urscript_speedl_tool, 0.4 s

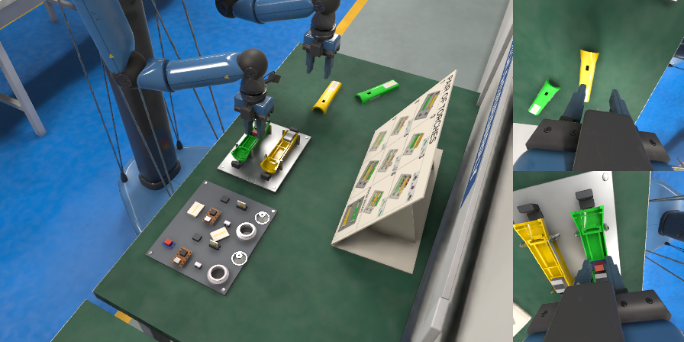R -24 890 923, 0 100 0, -88 0 48, 28. L 168 839 1123, 0 100 0, -88 0 48, 46. Base. Camera 940, -2 75 66, 100 2 0

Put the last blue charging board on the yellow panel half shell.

speedl(in_tool([0.024, 0.000, -0.057, 0.00, 0.00, 0.00]), a=5) # right
rq_move(180) # right
speedl(in_tool([0.000, 0.000, 0.000, 0.00, 0.00, 0.00]), a=5) # left
rq_move(131) # left
set_base([0.000, 0.000, 0.000])
